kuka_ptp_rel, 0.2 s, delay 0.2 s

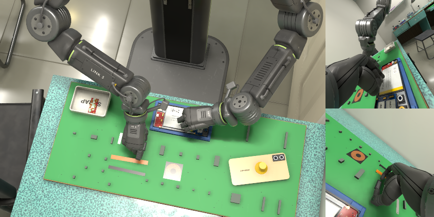R joints 47 17 -86 84 11 -62 86, 513 20 19, 2 12 -99, 100 0 2, 17, tips 14 19 90, 14 60 91, 5 37 62, -8 34 55, -18 33 50. L joints 6 35 -24 96 90 -57 -66, 417 123 56, 2 -38 -92, -30 88 -37, 0, tips 17 -37 67, 14 -41 105, 5 -36 63, -8 -34 55, -19 -33 50. Torso joints 897. Base. Camera 871 203 1462, -32 -10 -94, -22 98 -3

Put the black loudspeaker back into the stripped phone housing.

R: GRIP(12.1)
R: SET_thumb({thumb_x 0.5, thumb_y 4.9, thumb_z -0.2})
R: SET_index({index_x 1.0, index_y -4.9, index_z 0.0})
